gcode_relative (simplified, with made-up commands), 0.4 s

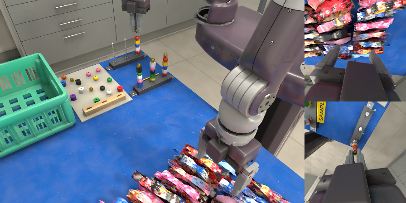R 205 -442 134, 0 0 -100, 58 -81 0, 13. L 372 179 107, 0 0 -100, 0 -100 0, 94. Base. Camera 650 329 566, -41 -61 -68, -83 56 0

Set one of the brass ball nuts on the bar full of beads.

T1 G91 G1 X-0.1 Y0.4 Z-1.7 A0.0 B0.0 C0.0 S0.3
T2 G91 G1 X0.3 Y-0.4 Z-0.1
